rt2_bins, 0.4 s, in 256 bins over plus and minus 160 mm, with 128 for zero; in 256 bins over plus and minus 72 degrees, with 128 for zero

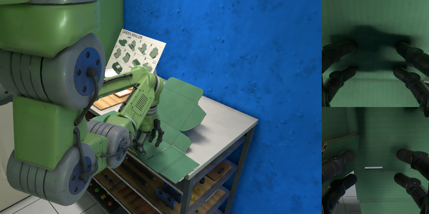R 488 -75 866, 0 0 -100, 99 -16 1, 51, tips 18 -33 146, 18 35 146, -18 34 147, -18 -34 147. L 579 36 838, 1 -1 -100, 16 99 -1, 52, tips 18 33 146, 18 -34 146, -18 -34 147, -18 34 146. Base. Camera -123 -512 1459, 74 47 -49, 56 -82 6

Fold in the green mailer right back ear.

0 136 77 145 128 127 128 150 128 128 128 128 128 128 128 128 128 128 128 128 128 128 128 128 128 128 146 128 128 128 128 128 128 128 128 128 128 128 128 128 128 128
